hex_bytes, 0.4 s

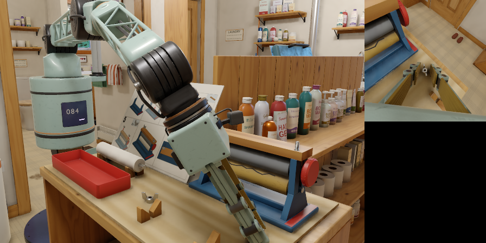R 137 318 509, 51 86 -7, -13 0 -99, 35. Camera 358, 0 21 98, 100 0 0

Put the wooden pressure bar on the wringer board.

85E77859B7D2783898977
